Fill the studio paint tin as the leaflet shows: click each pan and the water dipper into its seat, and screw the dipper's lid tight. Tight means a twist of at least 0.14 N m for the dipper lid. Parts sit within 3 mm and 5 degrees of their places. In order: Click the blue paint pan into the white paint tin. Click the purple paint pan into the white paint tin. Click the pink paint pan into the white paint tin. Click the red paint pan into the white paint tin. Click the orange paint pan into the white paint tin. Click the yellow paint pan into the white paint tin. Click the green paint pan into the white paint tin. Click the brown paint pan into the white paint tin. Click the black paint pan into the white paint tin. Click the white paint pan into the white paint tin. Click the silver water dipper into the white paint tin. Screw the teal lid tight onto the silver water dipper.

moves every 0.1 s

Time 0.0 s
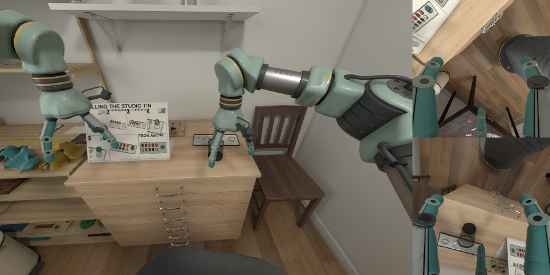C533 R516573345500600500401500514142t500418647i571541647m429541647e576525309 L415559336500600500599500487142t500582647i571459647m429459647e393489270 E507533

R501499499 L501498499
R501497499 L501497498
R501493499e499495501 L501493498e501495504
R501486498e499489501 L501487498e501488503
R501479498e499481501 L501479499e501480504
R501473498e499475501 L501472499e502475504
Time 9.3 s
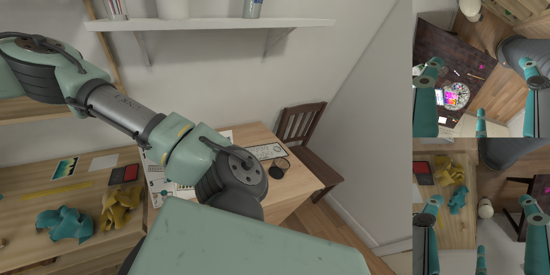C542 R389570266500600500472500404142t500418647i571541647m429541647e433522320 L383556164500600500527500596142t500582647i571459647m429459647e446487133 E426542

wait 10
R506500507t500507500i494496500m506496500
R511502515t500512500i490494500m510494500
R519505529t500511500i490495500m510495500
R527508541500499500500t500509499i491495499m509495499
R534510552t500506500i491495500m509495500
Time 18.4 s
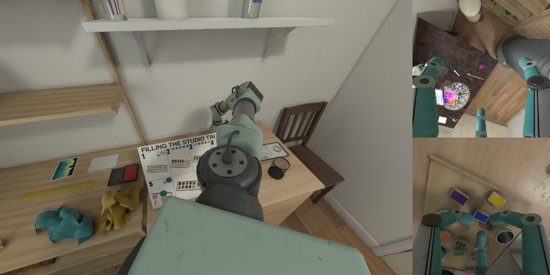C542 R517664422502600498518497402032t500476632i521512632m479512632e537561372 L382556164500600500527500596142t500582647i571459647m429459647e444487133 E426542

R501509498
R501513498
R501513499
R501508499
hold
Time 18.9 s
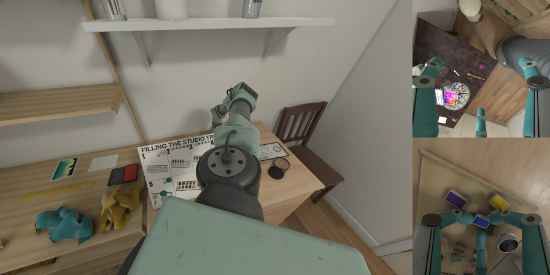C542 R517668422501600497519497402032t500476632i521512632m479512632e533562373 L382556164500600500527500596142t500582647i571459647m429459647e444487133 E426542

hold
hold
Rt500504500i497498500m504498500
Rt500505500i496497500
Rt500505500i496497500m504498500
Rt500504500i496498500m504498500
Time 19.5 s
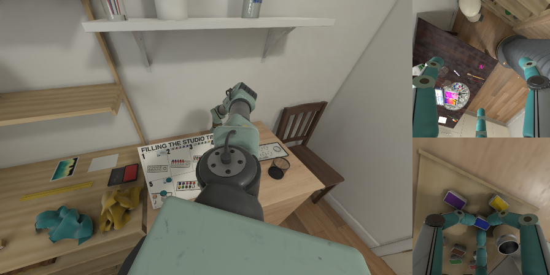C542 R518669422501600498519497402023t500481632i517510633m483510633e533562373 L382556164500600500527500596142t500582647i571459647m429459647e444487133 E426542

Rt500503500i496498500m504498500
Rt500503500i496498500m504497500
Rt500500499i498499498m502499498
Rt500502498i494497496m506497496
R500498499t500505496i491495493m509496493
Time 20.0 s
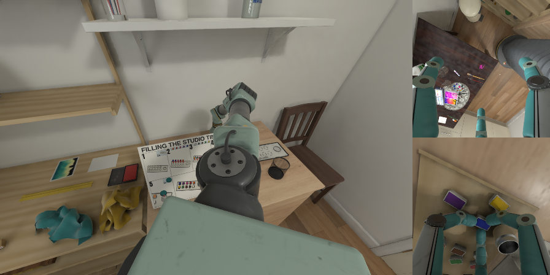C542 R518669422501600497519497402020t500483632i516508633m484508633e533562374 L382556164500600500527500596142t500582647i571459647m429459647e444487133 E426542

R500494499i490495493m510495493
R500490499
R501483499i490497494
R501478498e514491496 Le498501501
R501481498
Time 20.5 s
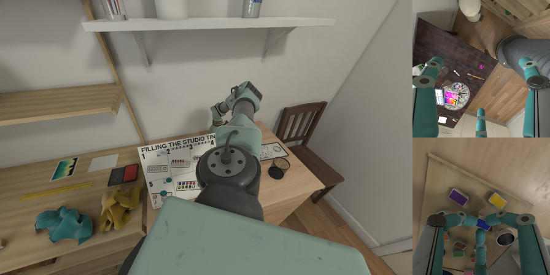C542 R517664422501600498519497402019t500484631i516507632m484508633e537561372 L382556164500600500527500596142t500582647i571459647m429459647e444487133 E426542

Rm511496493
R500495499
hold
hold
hold
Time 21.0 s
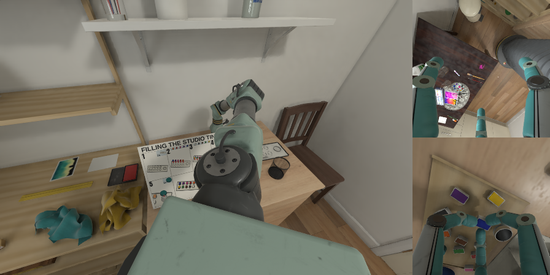C542 R518662422501600497519497402018t500484631i516507632m484508633e538559372 L382556164500600500527500596142t500582647i571459647m429459647e444487133 E426542

R503493498
R507487497
R517481494t500503499i489498494
R529480490
R544484485500499500500m511497493
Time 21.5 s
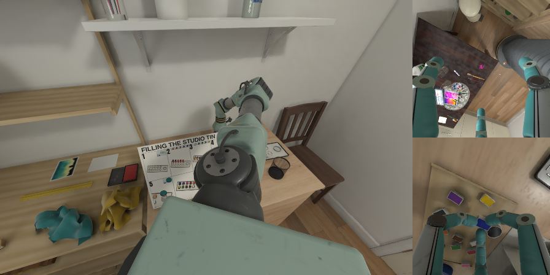C542 R523657420501600498519497402018t500484632i516508632m484508633e544556370 L382556164500600500527500596142t500582647i571459647m429459647e444487132 E426542

R555489482e540489482
R563494480m512497493
R565497479500499500500
R564500479
R561503480500498499500
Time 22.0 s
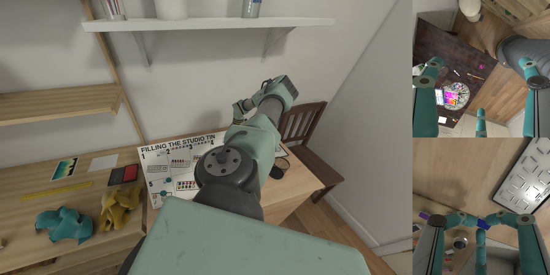C542 R548656412501600498521498402018t500484632i516508632m484508633e559552362 L382556164500600500527500596142t500582647i571459647m429459647e444487133 E426542

R552511483i488498493m512497492
R541519487e517515488
R526524491e509520495
R515525495
R506518497
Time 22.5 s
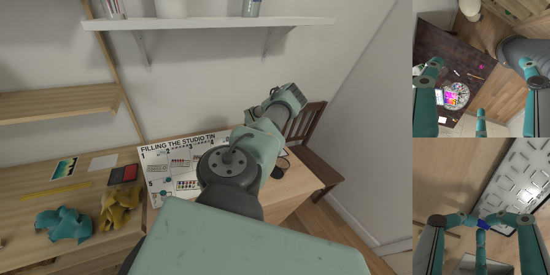C542 R561664408502600497522497402018t500484632i516508632m484508633e565556358 L382555164500600500527500596142t500582647i571459647m429459647e444486133 E426542

R503510498t500502499
R501503499501500500500
Ri488499493
hold
hold
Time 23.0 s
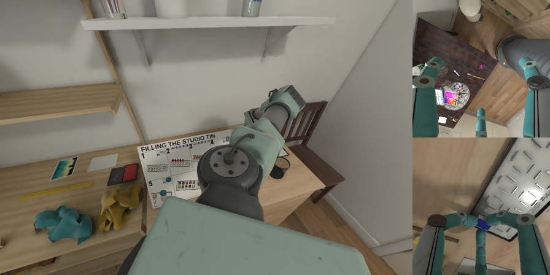C542 R562666408502600498522498402018t500484632i516508632m484508633e565558358 L382555164500600500527500596142t500582647i571459647m429459647e444487133 E426542

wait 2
R501501498
R502503497500501500500
R502503496
R502502497
R501502498t500501500
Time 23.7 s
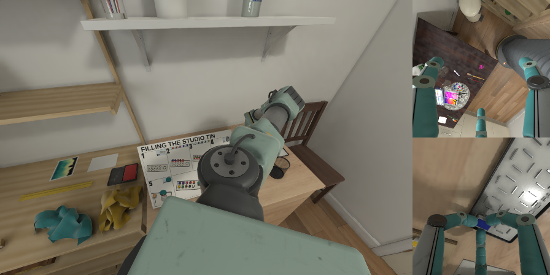C542 R562667407502600498521498402018t500484632i516508632m484508633e565559358 L382555164500600500527500596142t500582647i571459647m429459647e444487133 E426542

R501503499
R500503501
R500503502
R500506501
R500509500
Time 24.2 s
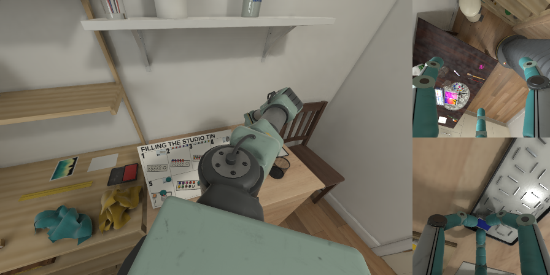C542 R562668408502600498521498402019t500484632i516508632m484508632e564561358 L382555164500600500527500596142t500582647i571459647m429459647e444487133 E426542

hold
R500507500i488499494m513497493
Rt500500501
hold
hold
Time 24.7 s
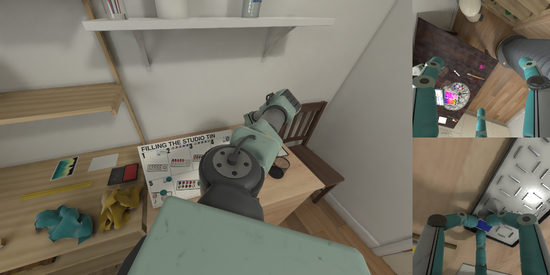C542 R562669408502600498521498402019t500484631i517509631m484508631e564562359 L382556164500600500528500596142t500582647i571459647m429459647e444487134 E426542

hold
R501499499t500499501i490499496m510499496
R501494498t500498501i492499497m508499497
R501490498i493500498m507500498
R501487498t500501499i495498499m504499499
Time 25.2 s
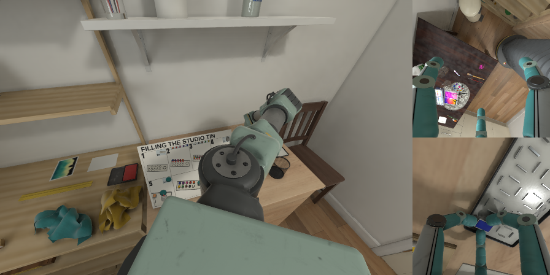C542 R562669407502600498521497402020t500482632i516509632m484508632e564561358 L382555164500600500527500596142t500582647i571459647m429459647e444486133 E426542

R501485499t500501499i496498498
R501485498i497499498m504499498
Ri498499499
Ri499500500m501500500
R500498500t500499501i501500501m499500501
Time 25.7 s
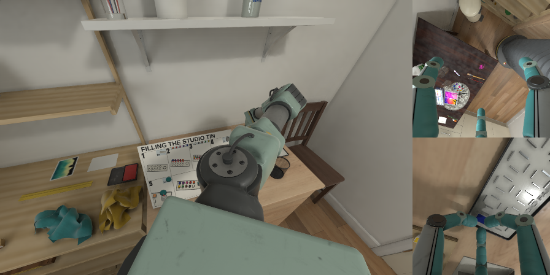C542 R562665407502600498521498402014t500484631i513507631m488507631e566557358 L382555164500600500527500596142t500582647i571459647m429459647e444487133 E426542

Rt500500501i500500501m500500501
hold
hold
R499493499t500492501i508505501m492505501
R496488501500499500500
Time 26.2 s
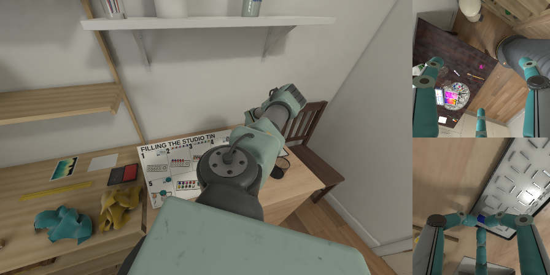C542 R562664407502600498521498402018t500482632i515508632m486508632e565557358 L382555164500600500528500596142t500582647i571459647m429459647e444487133 E426542

R489482506500495500500t500494500
R482481511500491501500
R473485517500485501500
R469491520500481501500
R465495522500477501500
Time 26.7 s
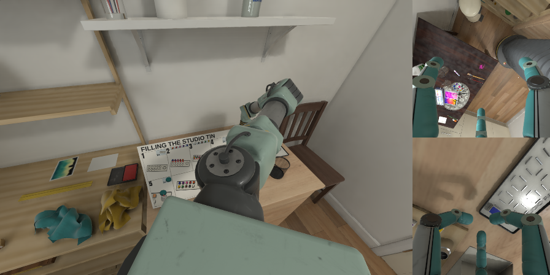C542 R554659413501600498534498406032t500475632i521512633m479512633e561554361 L382555164500600500527500596142t500582647i571459647m429459647e444487133 E426542

R464498522501476501500
R463498523501476501500
R463498523501476501500
R463498523500476501500
R463498523500476501500
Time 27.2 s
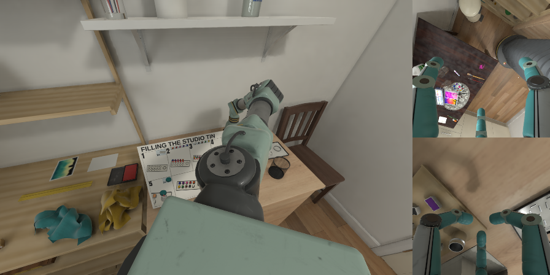C542 R539658422501600499564499423032t500475632i521512633m479512633e550558367 L382555164500600500528500596142t500582647i571459647m429459647e444487133 E426542

R463498523501476501500
R464498523501476500500e455507516
R465500522501478500500
R467503521501480500500
R473508517501484501500
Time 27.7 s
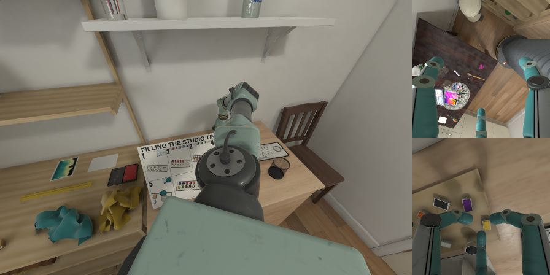C542 R525660432500600499585499447032t500475632i521512633m479512633e532562374 L382556164500600500528500596142t500582647i571459647m429459647e444487133 E426542

R479511512501489501500e463523505
R489510507
R495507502
hold
hold
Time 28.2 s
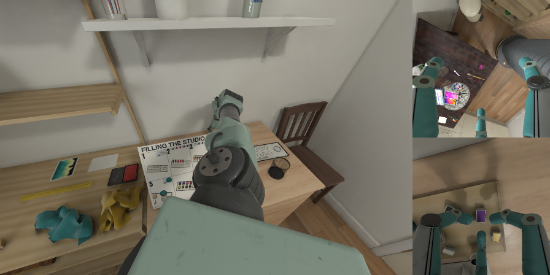C542 R519664435500600500590500456032t500475632i521512633m479512633e522569375 L382556164500600500528500596142t500582647i571459647m429459647e445487132 E426542

hold
hold
hold
R500503499500501499500
R500508499
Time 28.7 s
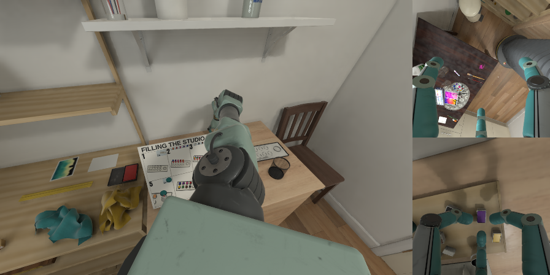C542 R519664436500600500590500455032t500475632i521512633m479512633e522569375 L382556164500600500527500596142t500582647i571459647m429459647e444487133 E426542

R500513499500502499500
R501513499
R501509499
hold
hold
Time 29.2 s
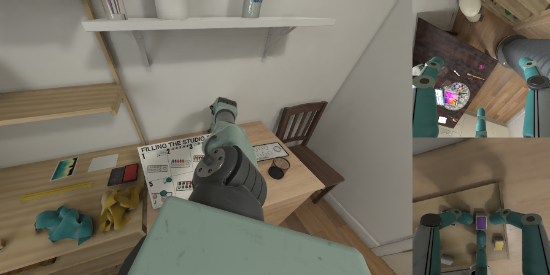C542 R519669436501600500589499454032t500475632i521512633m479512633e518576374 L382556164500600500528500596142t500582647i571459647m429459647e445487132 E426542

hold
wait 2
Rt500505500i496498500m504497500
Rt500506500i495497500
Rt500505500m504497500
Rt500504500i495497500m505497500
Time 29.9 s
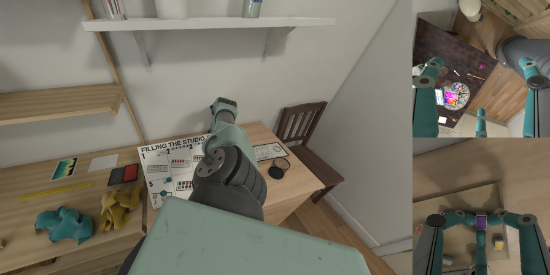C542 R519669436501600500589499454022t500481633i517510633m483509633e518576374 L382556164500600500527500596142t500582647i571459647m429459647e445487132 E426542

Rt500503500i495497500m505497500
Rt500499500i499499499m501500499
Rt500501498i495497496m504498497
Rt500504496i492495493m507496494
Rt500507495i491495493m508495494
